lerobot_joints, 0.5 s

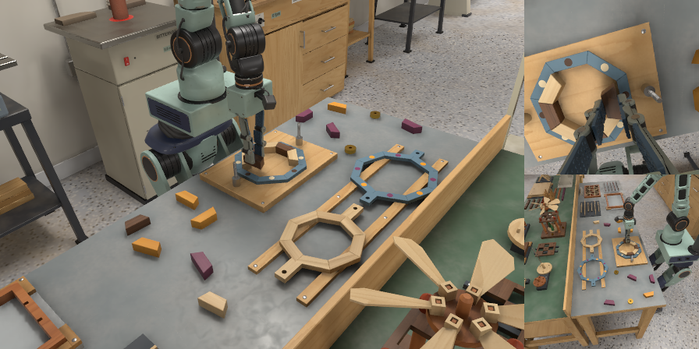R joints -4 8 -22 138 5 36 -24, 325 -91 81, 0 0 -100, 3 -100 0, 23. Torso joints 359. Base. Camera 1014 -745 662, -59 58 -56, 73 69 -5
{"j1.pos": -3.6, "j2.pos": 7.6, "j3.pos": -21.7, "j4.pos": 137.5, "j5.pos": 4.8, "j6.pos": 35.6, "j7.pos": -23.5, "grip.pos": 16, "t1.pos": 358.5, "forward.pos": 0.0, "left.pos": 0.0, "turn_left.pos": 0.0}

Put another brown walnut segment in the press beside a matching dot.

{"j1.pos": -3.8, "j2.pos": 9.4, "j3.pos": -21.5, "j4.pos": 138.0, "j5.pos": 5.0, "j6.pos": 33.4, "j7.pos": -22.8, "grip.pos": 9, "t1.pos": 358.5, "forward.pos": 0.0, "left.pos": 0.0, "turn_left.pos": 0.0}
